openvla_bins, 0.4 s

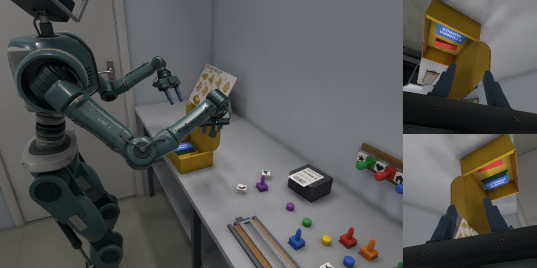R 39 -18 1106, -6 43 90, -99 8 -11, 46. L -124 -167 1409, 43 90 -5, 73 -32 61, 47. Base. Camera 1456, 0 -90 -44

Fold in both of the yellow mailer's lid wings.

156 127 153 134 74 115 106 163 133 139 114 174 153 109 128 128 128
